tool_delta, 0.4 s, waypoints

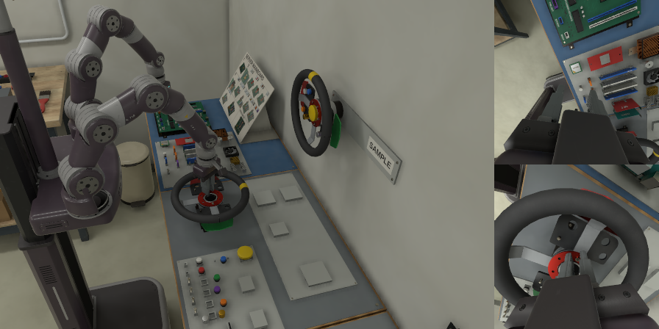R -121 985 1130, 0 100 1, 60 -1 80, 15. L -349 888 1534, 1 100 0, 97 -1 -24, 46. Base. Camera 1951, 1 61 79, 100 -2 0

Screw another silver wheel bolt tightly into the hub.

R501500500500500390500 L500500500500500500500 B500500500
